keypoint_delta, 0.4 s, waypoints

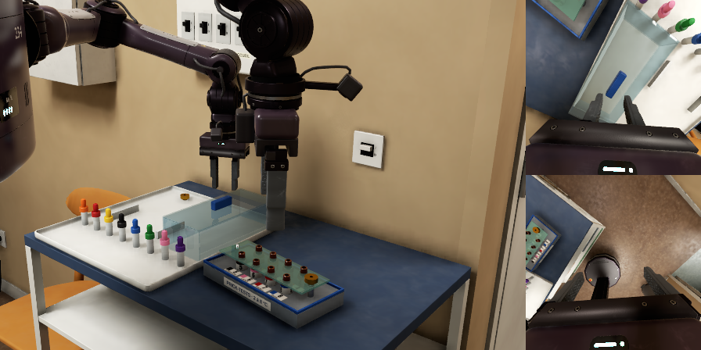R 16 264 700, 0 100 0, 5 0 -100, 110. L -82 482 1388, 1 100 0, -97 1 24, 38. Base. Camera 620, 1 31 95, 100 -2 0

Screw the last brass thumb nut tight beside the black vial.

R500500500500501500500501500 L430517633499500498500500502 B500500500
